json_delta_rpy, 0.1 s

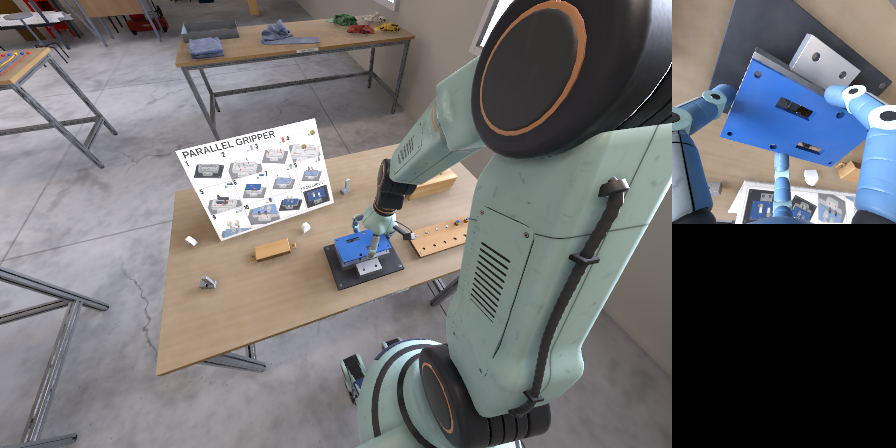R 346 -29 70, 0 12 -99, 0 99 12, 95, tips 0 -60 146, 48 24 146, -47 24 146. Base. Camera 42 186 658, 55 -19 -81, -32 -95 0

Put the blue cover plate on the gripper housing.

{"arm": {"position": {"x": -0.7, "y": -0.8, "z": -6.4}, "rotation": {"roll": 0.5, "pitch": 0.0, "yaw": 0.1}, "grip": 0.57}}
